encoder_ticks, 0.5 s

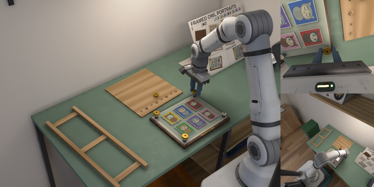R joints 15 26 111 0 43 -102, 533 -124 53, 0 0 -100, 100 -5 0, 31. Torso joints 508. Base. Camera -319 810 1032, 63 -46 -63, -58 -81 0
2216,2344,3312,2053,2537,886,31,508,0,0,2048

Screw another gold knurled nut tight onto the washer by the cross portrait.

2215,2342,3313,2052,2535,175,13,508,0,0,2048
